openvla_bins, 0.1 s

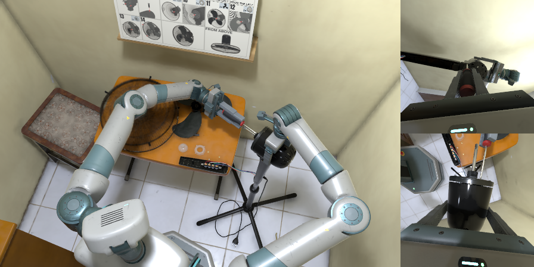R 287 65 1377, 6 44 89, 67 -68 30, 108. L 163 -47 1501, 74 56 -37, 17 -69 -71, 30. Base. Camera 2259, -3 -44 -90

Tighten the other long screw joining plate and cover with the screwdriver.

128 128 128 128 128 128 195 128 129 128 121 123 132 0 128 128 128
